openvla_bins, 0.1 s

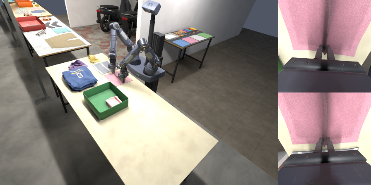R -313 -246 1856, -8 76 64, -76 37 -53, 15. L -179 -125 1728, -8 76 64, 77 -37 53, 14. Base. Camera 1045, 8 -76 -64

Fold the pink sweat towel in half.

128 128 128 128 128 128 32 128 128 128 128 128 128 31 128 128 128
